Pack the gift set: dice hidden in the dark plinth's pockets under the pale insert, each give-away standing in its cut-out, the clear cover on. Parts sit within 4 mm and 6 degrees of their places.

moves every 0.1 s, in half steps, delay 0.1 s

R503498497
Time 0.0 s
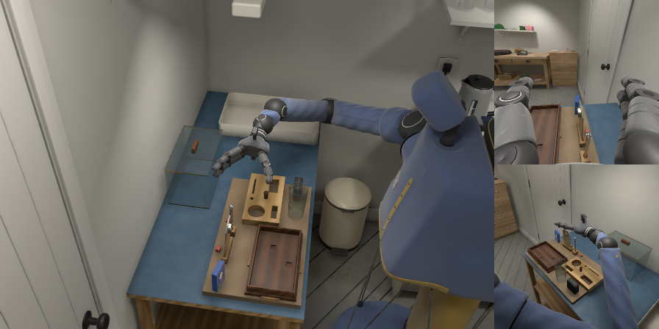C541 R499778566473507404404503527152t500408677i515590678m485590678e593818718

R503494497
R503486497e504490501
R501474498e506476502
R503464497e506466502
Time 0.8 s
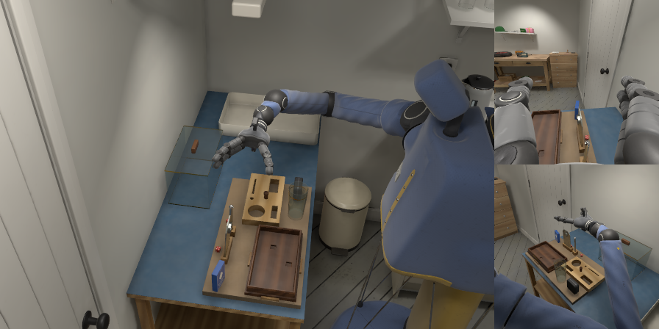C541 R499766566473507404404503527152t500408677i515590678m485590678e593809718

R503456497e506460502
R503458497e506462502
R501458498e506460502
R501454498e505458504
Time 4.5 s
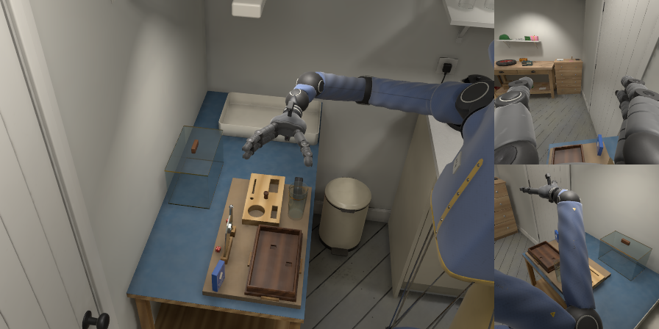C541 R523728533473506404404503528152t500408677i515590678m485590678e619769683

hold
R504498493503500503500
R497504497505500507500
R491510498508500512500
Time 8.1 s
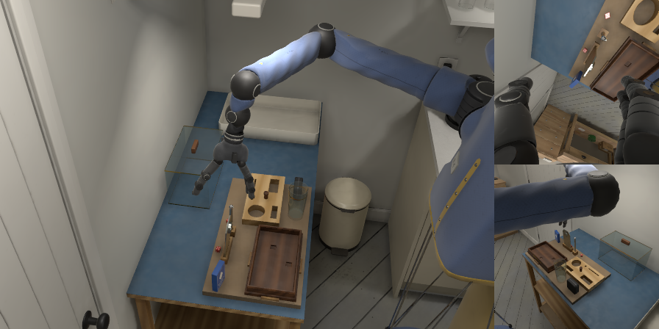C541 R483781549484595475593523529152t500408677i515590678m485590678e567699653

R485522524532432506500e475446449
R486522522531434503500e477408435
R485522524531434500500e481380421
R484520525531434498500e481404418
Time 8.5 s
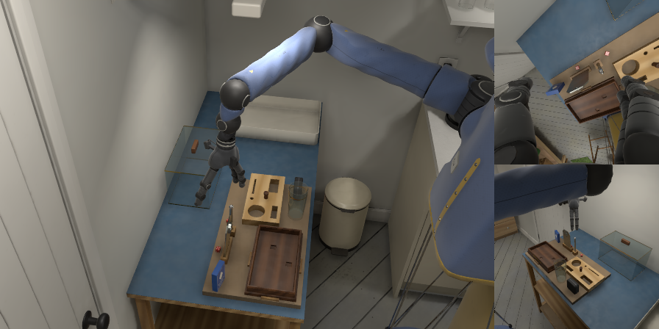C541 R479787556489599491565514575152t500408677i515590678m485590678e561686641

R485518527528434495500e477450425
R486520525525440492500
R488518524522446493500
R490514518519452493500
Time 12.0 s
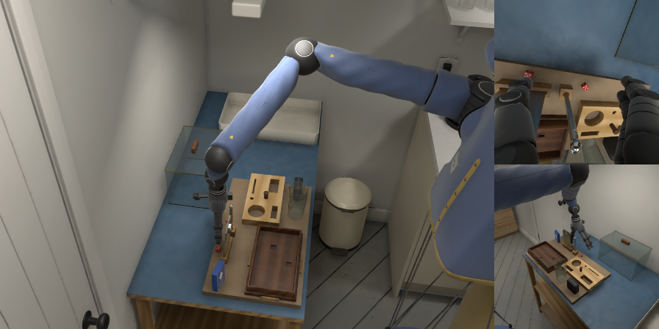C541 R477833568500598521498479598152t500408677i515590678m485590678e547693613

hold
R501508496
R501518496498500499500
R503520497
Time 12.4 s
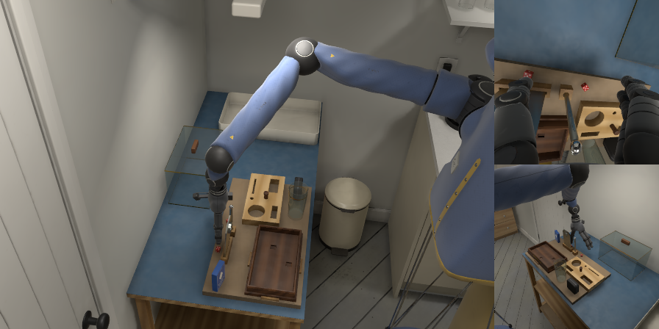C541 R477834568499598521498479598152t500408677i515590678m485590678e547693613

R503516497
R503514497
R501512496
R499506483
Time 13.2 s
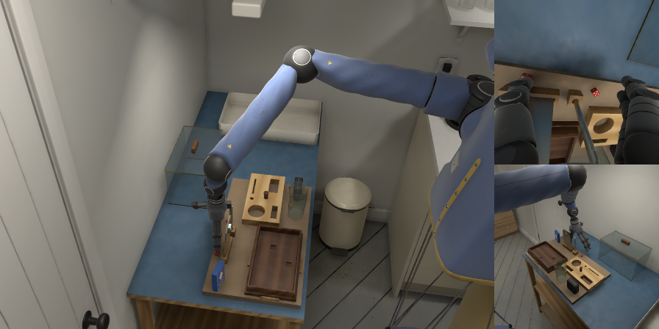C541 R477839562500598520498480598152t500408677i515590678m485590678e545698608

R495498456
R495498456
R497500455
R495498456
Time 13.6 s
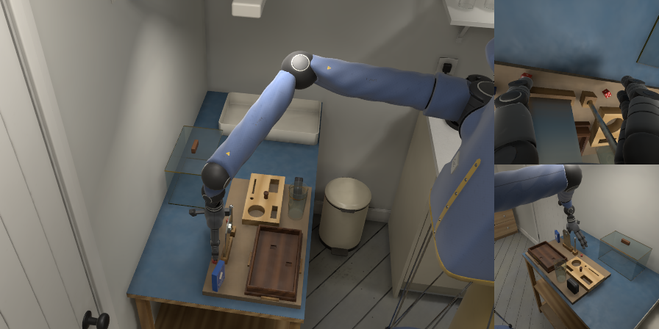C541 R475839555500598520498480598152t500408677i515590678m485590678e544699601

R495498456
R494498455
R494498458
R497498458
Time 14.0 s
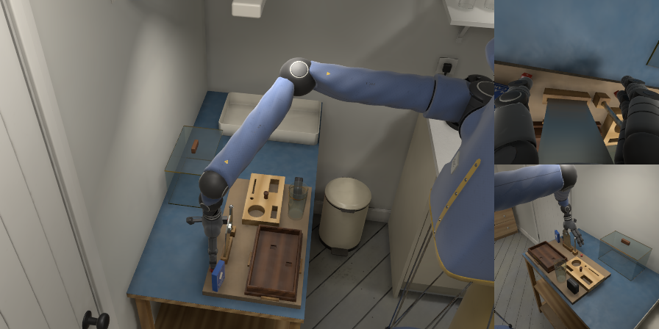C541 R474839545500598520498480598152t500408677i515590678m485590678e542701594

R497498458
R495498459
R497500463
R500500476
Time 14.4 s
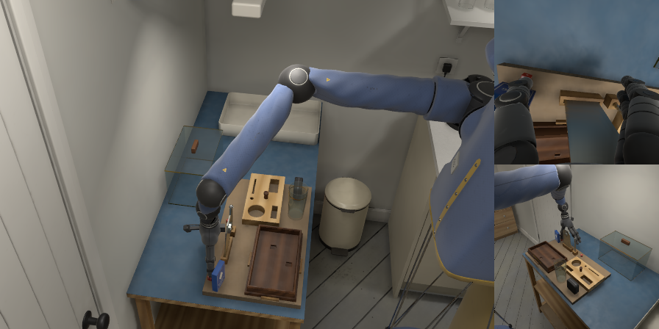C541 R472839537500598520498480598152t500408677i515590678m485590678e541702586

hold
hold
hold
R501476498
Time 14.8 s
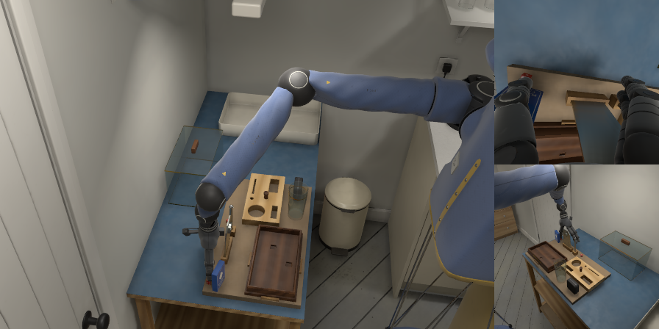C541 R472839533500598520498480598152t500408677i515590678m485590678e541703584

R501450496
R502432486499500502500
R503434479496502502500t500504500i500496500m500496500e503464497
R501452480t500512500i500488500m500488500
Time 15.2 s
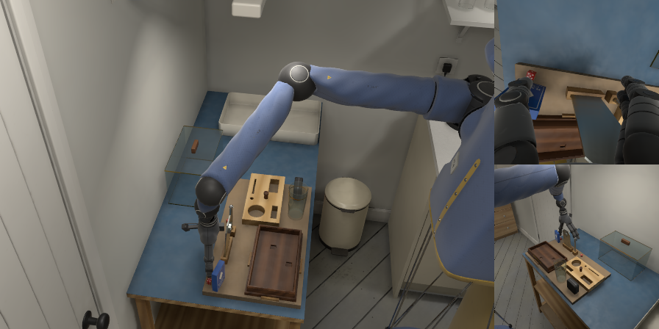C541 R472833533499598520498480598152t500408677i515590678m485590678e541697585

R500474484t500512500i500489500m500489500
R500488487500500500500t500510499i500490499m500490499
R499488489499500502500t500507500i500489500m500489500
R500488487t500506500i500489500m500489500
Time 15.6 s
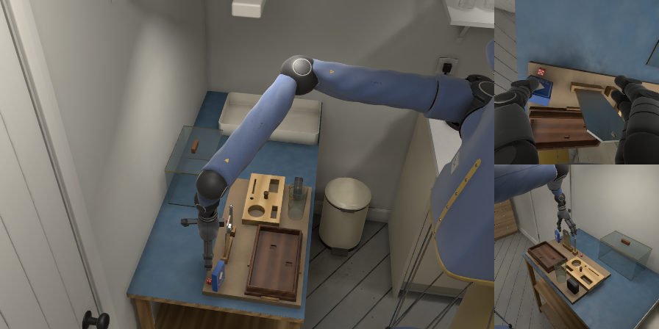C541 R472824529499598518499482598133t500421677i515577678m485577678e542693584

R503488487497502500500t500506500i500488500m500488500
R502488486t500507500i500489500m500489500
R500488487499500502500t500507500i500489500m500489500
R502490486499500502500t500508500i500488500m500488500
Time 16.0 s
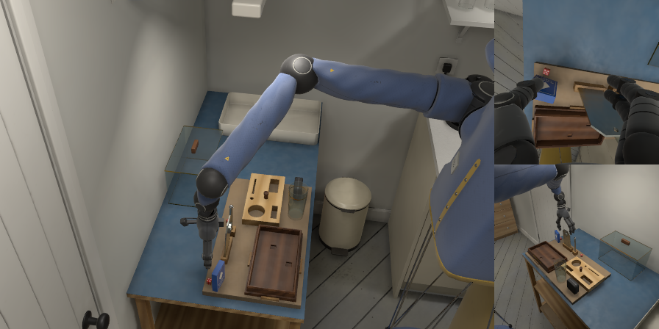C541 R472822527498599516500484599110t500430677i515562678m485562678e542692584

R502490486t500509500i500488500m500488500
R502492486497500500500t500509500i500488500m500488500
R500492484496500502500t500509500i500488500m500488500
R502492486t500509500i500488500m500488500
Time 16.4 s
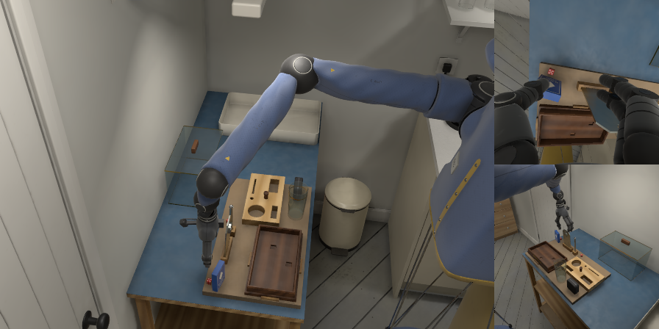C541 R471821524498599515500485599085t500440677i515548678m485548678e542691583

R503492484499502502500t500509500i500488500m500488500
R502492483499502502500t500511500i500488500m500488500
R500492484t500512500i500487500m500487500
R502492486497500500500t500512500i500494500m500494500
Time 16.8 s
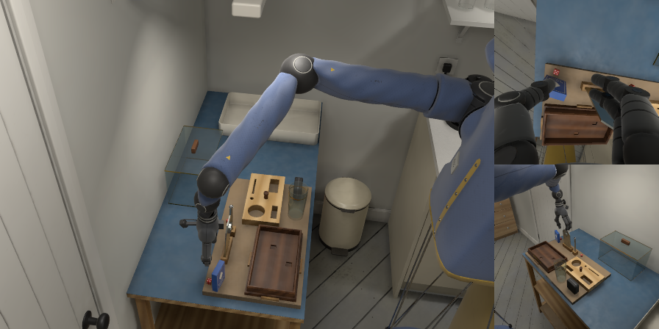C541 R471820521497599513501487599059t500452677i515533678m485533678e542691583

R502492486496500502500t500512500i500494500m500494500
R502492486t500513500
R500492484499502502500t500505500i500499500m500499500
R502492483499502502500t500505498i500495498m500495498
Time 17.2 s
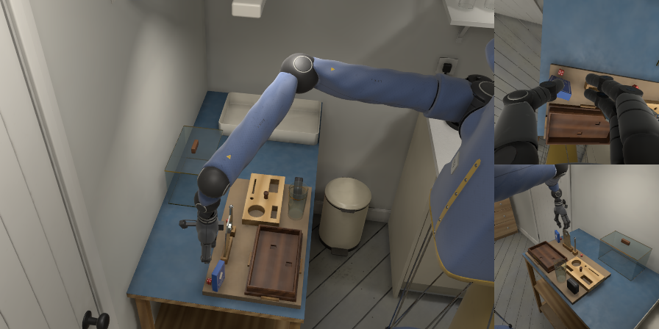C541 R471818518496599512502488599034t500468677i515525678m485525678e542690583

R502494483497500500500t500504500i500499500m500499500
R502494483497500500500t500505499i500497499m500497499
R502496483t500509497i500494498m500494498
R502496483497502503500t500501500i500501500m500501500
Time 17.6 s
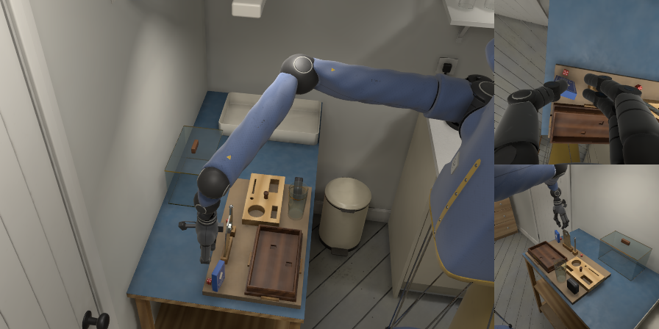C541 R471817515496599510502490599026t500474676i515522678m485522678e542690582

R502500483i500503501m500503501
R502502486
R502504486497500500500t500499501
R502506489
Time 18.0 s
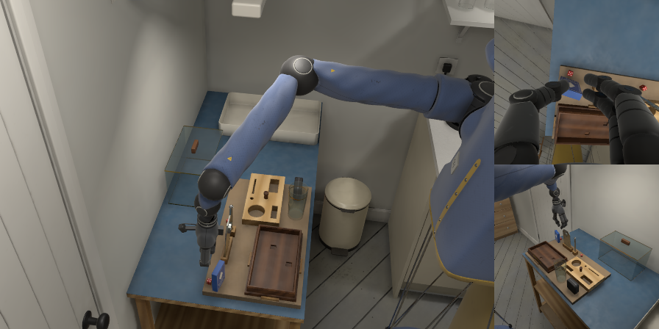C541 R471818512495599509503491600024t500475676i515522678m485522678e541691581

R502508491
R502508494499500502500
R502508494
R503508497
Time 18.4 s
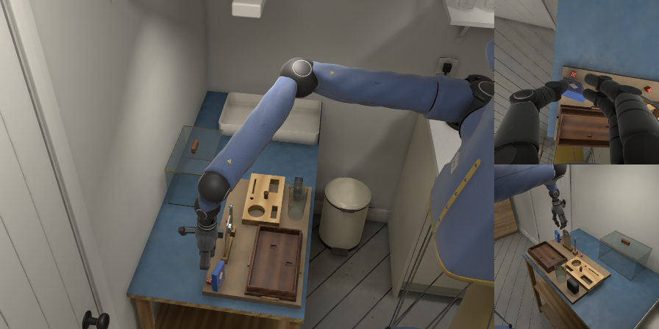C541 R470820510494600507504493600025t500475677i515523678m485523678e541693581

R501508496
R501506496
R501506496
R503506497
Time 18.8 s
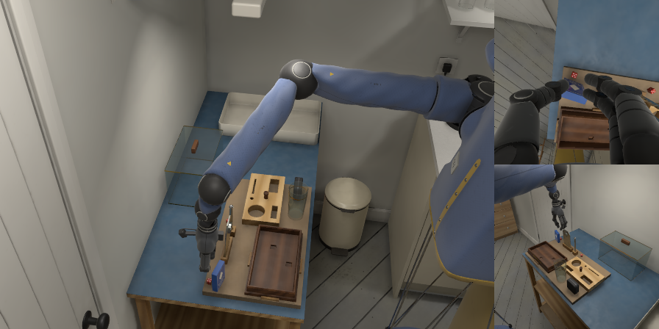C541 R471822510494600507504493600025t500475677i515523678m485523678e541694580

R503504497
R501504498
R501504498
R501504498
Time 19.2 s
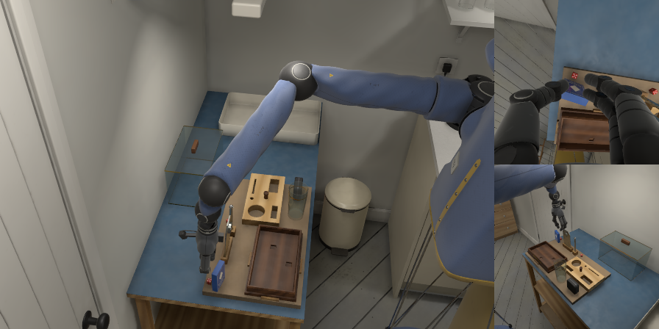C541 R470823510494600507504493600025t500475677i515523678m485523678e541695580

R503502497
R503502497
hold
R503500500
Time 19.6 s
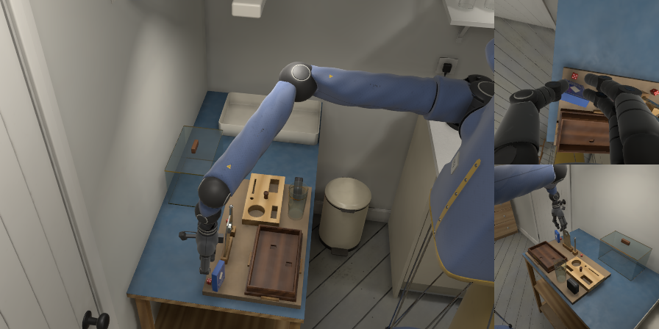C541 R470825509494600507504493600025t500475677i515523678m485523678e541696580

R503500500
R503500497
hold
R503498497
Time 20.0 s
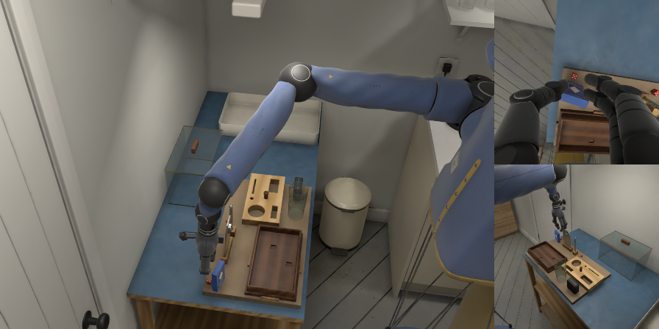C541 R470825510494600507504493600025t500475677i515523678m485523678e541696580

hold
R501500498
R501516498
R500534500
R501548498
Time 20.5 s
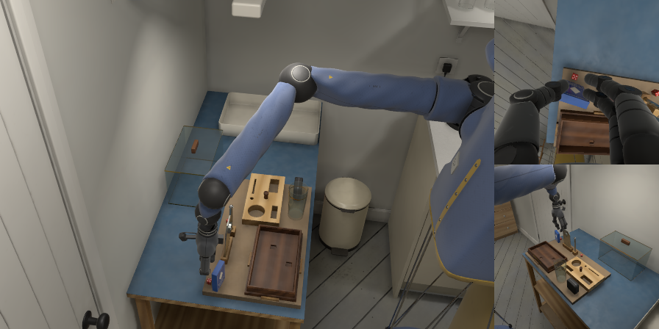C541 R470826510494600507504493600025t500475677i515523678m485523678e541697580

R501550498502502501500
R501548498
R501538498
R503520500
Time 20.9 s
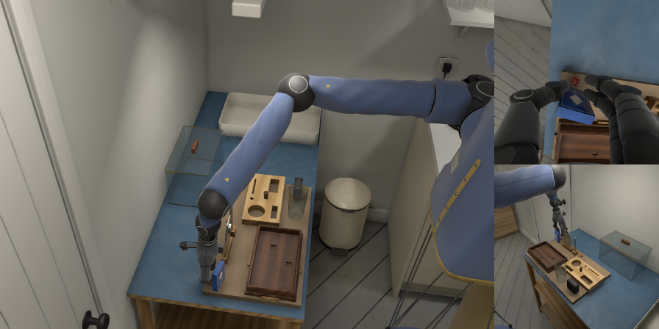C541 R470836510494600508504493600025t500475677i515523678m485523678e540705577

hold
hold
R503498497
hold
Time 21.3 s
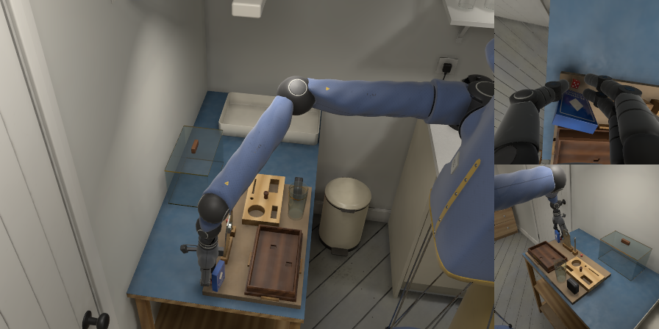C541 R470840510494600508504493600025t500475677i515523678m485523678e540707577

hold
R501510498
R503522497
R503526497501500498500
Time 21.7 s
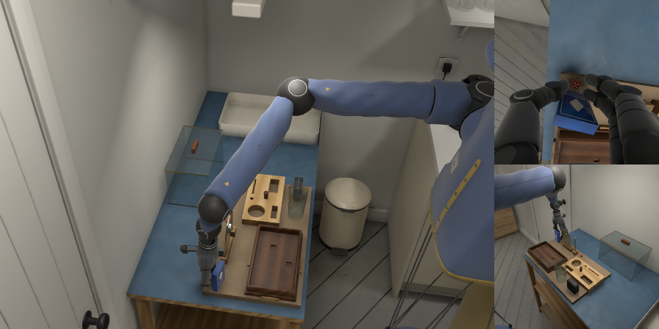C541 R470841510494600508504493600025t500475677i515523678m485523678e540707577

R500522497
R503514497500500500500
hold
hold
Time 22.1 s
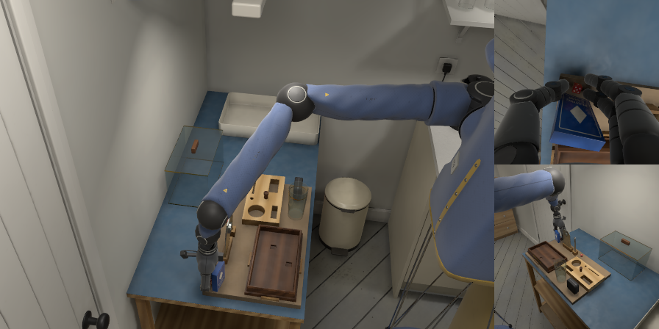C541 R470846510495600508504492600025t500475677i515523678m485523678e540711575

Rt500504500i500497500m500497500
Rt500505500i500496500m500496500
Rt500505500i500496500m500496500
Rt500505500i500496500m500496500
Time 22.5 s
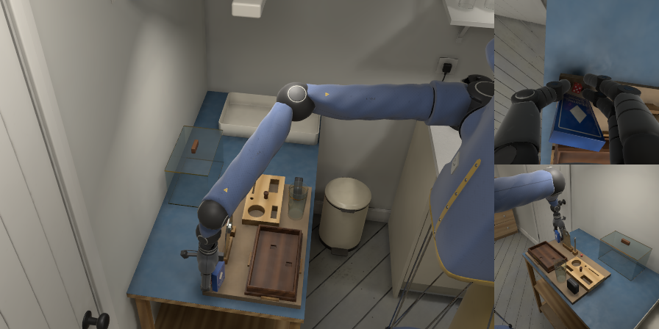C541 R470846510494600508504493600020t500478676i515521678m485521678e540711576

Rt500504500i500496500m500496500
R501498498t500504498i500497499m500497499
Rt500510496i500492497m500492497
Ri500493498
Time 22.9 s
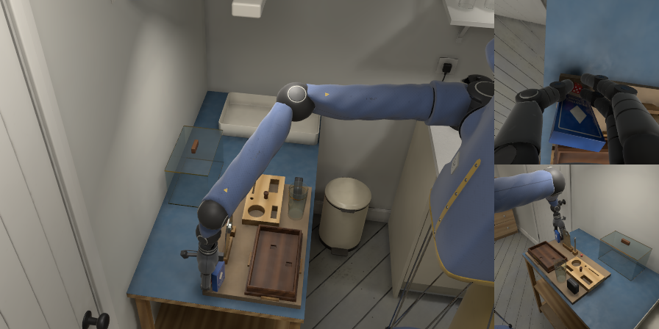C541 R470847510494600508504493600011t500483676i515516678m485517678e540711576

Rt500508497i500494498m500492497
Rm500491497
Rt500506498i500499500
Rt500505499m500492498
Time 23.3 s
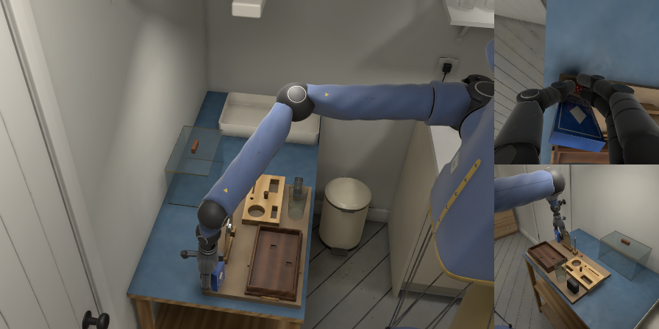C541 R470847510494600508504492600004t500486675i515509675m485516677e540711576

Ri500501501
R501494498t500504499m500493498
R501476498t500503499i500502501m500494498
R503454497t500501500i500503501m500495499
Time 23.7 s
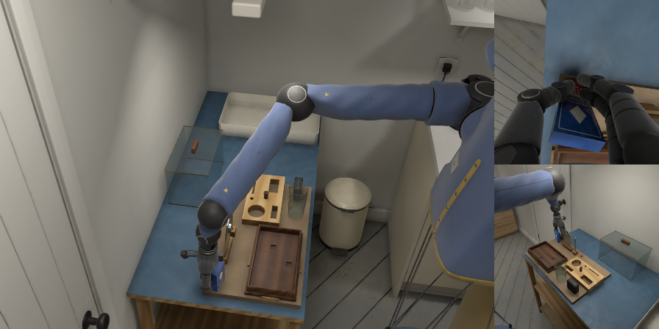C541 R470846510494600508504492600005t500486676i515510676m485517678e540711576

R503426497t500501500i500503501m500496499
R503406497t500499500i500503501m500497499
R501392498i500503501
R507394501m500498499
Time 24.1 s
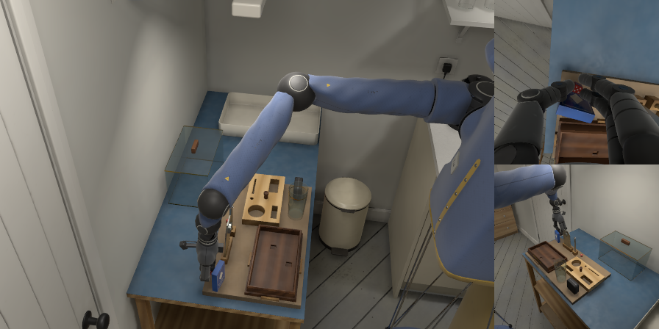C541 R470832509494600508504493600008t500484676i515513677m485517678e540701578

R526404507501496498500
R551424512501494498500t500502499m500497499
R574466518498490499500t500503499i500499500e510466550
R590508524500488497500m500496499
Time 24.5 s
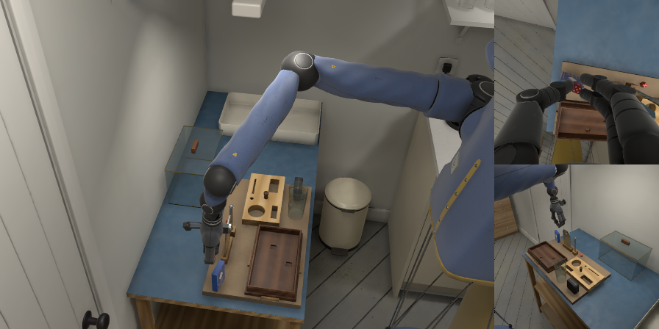C541 R476813511493599508502492600009t500484676i515514677m485516678e542687586

R598532526501488498500t500504499
R597538525501488498500t500503499
R595540524500488497500
R597540522500486497500t500502500
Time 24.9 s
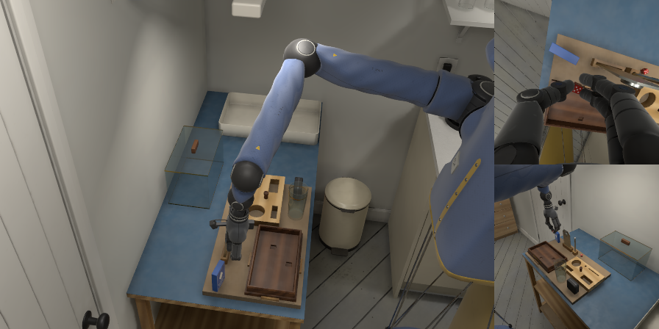C541 R495817517493599507493492599008t500485676i515513677m485516678e545686598

R598540524501486498500t500501500m500497499
R598540524501488498500i500501500
R597538525498488499500m500498499
R595538524498488499500t500501499e509520539
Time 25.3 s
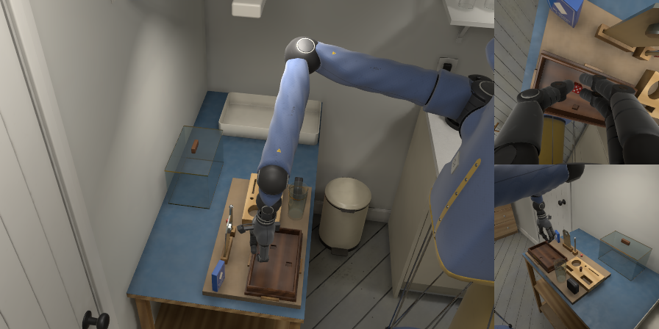C541 R516826522492599507483492598008t500484677i515514677m485516678e546690608

R591540523501488498500
R582542521501488498500m500498500
R555542513m500497499
R527540505t500503499i500499500m500496499
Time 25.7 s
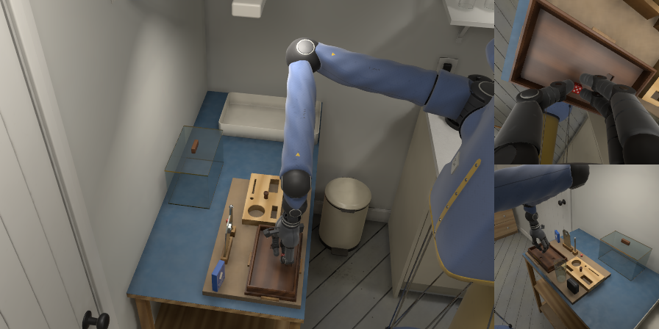C541 R533834527492599506475492597009t500484676i515514677m485516678e548694614

R508522499
R503506497
hold
hold
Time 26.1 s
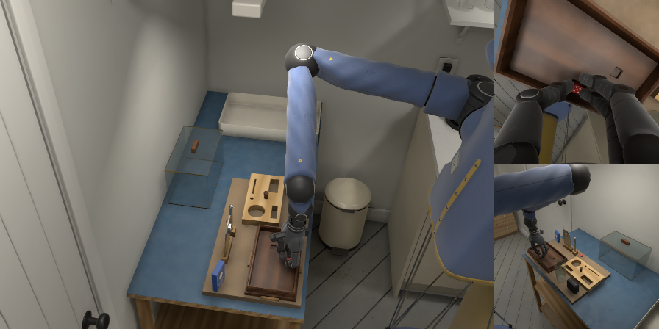C541 R538841528492600506474493596008t500484676i515514677m485516678e547699615

R503502497500502500500t500502500m500497499
R503506497500504500500
R503508497500504500500t500501500i500501500
R503506497m500498499
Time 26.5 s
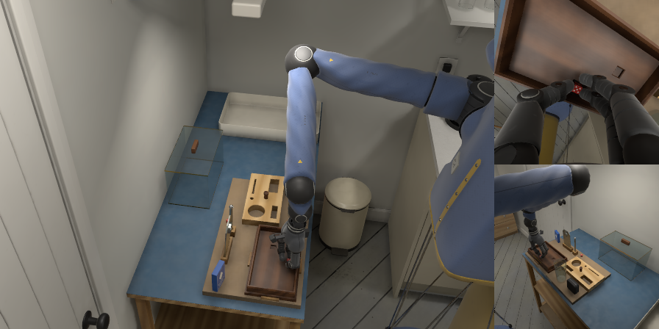C541 R538842528492600506475493597008t500484677i515513677m485516678e547700614

R503504497
hold
Rt500500499
Rm500498500
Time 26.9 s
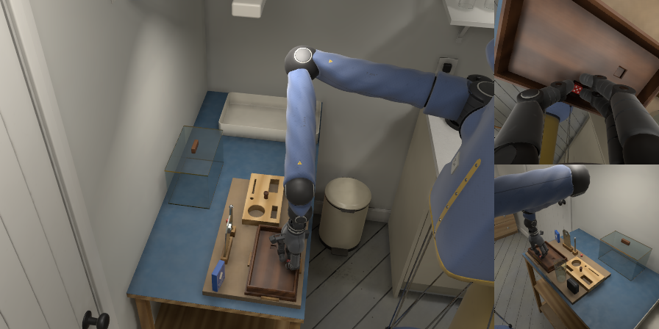C541 R539843528492600506476493597009t500484677i515514677m485516678e547701614

Rt500501500m500499500
Rt500501500
Rt500500501i500501500m500501500
Rt500498500i500502500m500502500
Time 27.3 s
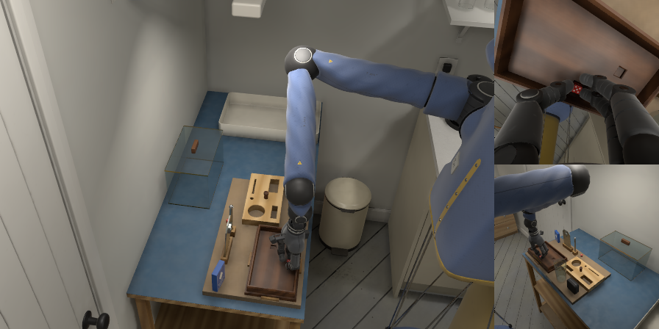C541 R539843528492600505476493597010t500483677i515514677m485516678e547701614

Rt500496500i500504500m500504500
Rt500495500i500504500m500504500
Rm500502500
Rt500497500
